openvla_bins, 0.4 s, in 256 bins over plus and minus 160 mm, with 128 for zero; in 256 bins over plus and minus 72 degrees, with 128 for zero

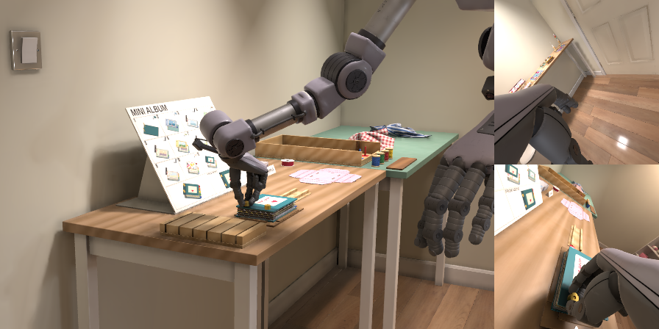R -4 89 1602, 1 97 23, 67 -17 72, 8, tips 15 34 124, 21 58 125, 5 56 125, -12 42 56, -28 39 52. L 239 72 691, -1 98 19, 88 -8 47, 96, tips 15 12 123, 26 -105 124, 5 -106 125, -16 -106 122, -40 -102 103. Base. Camera 439, 1 -98 -19

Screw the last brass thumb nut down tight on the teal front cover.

127 127 127 128 113 125 29 128 123 129 128 131 129 128 130 129 128 127 128 128 128 128 128 128 128 128 128 128 255 128 128 128 128 128 128 128 128 128 128 128 128 128 128 128 128 128 128
